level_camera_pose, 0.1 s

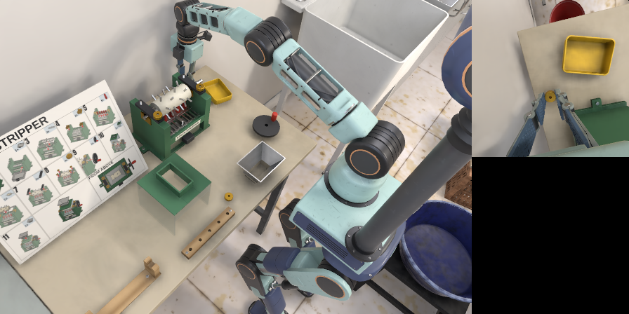R -58 948 1032, -1 100 0, 79 1 -61, 24. Base. Camera 1749, 11 80 60, 99 -13 0
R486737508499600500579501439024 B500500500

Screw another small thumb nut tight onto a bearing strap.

R486726506500600500583500444001
